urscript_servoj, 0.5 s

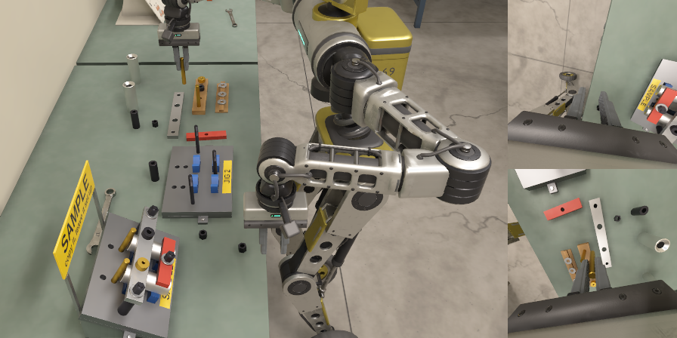R joints 76 59 -70 114 -94 100 -32, 401 -256 174, -1 -1 -100, 100 -10 0, 11. L joints 87 112 -86 127 92 -90 -81, 240 450 173, 0 0 -100, 100 -10 0, 26. Torso joints 438. Base. Camera 355 1099 924, -9 -76 -65, -99 12 0
servoj([1.3201, 1.0376, -1.2275, 1.9868, -1.6372, 1.7457, -0.5499]) # right
rq_move(229) # right
servoj([1.5213, 1.9598, -1.4973, 2.2213, 1.6003, -1.5789, -1.4076]) # left
rq_move(195) # left
set_torso([0.438])
set_base([0.000, 0.000, 0.0000])

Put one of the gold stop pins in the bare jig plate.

servoj([1.3204, 0.6491, -1.2950, 1.7757, -1.7452, 1.7335, -0.3865]) # right
rq_move(255) # right
servoj([1.5212, 1.9609, -1.4975, 2.2215, 1.6010, -1.5785, -1.4085]) # left
